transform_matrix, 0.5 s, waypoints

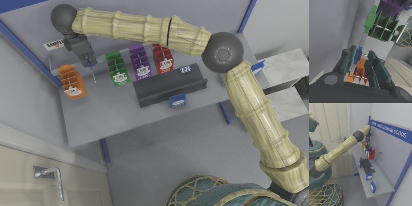R 840 206 281, 1 0 -100, -99 11 -1, 36. Camera 257 143 1115, 33 -10 -94, -43 -90 -5
matrix: -0.113 -0.994 0.006 0.840 -0.994 0.113 0.002 0.206 -0.003 -0.005 -1.000 0.281; gripper: 0.036

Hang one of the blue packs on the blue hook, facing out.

matrix: 0.404 -0.915 0.005 0.737 -0.915 -0.404 0.002 0.117 0.001 -0.005 -1.000 0.293; gripper: 0.076
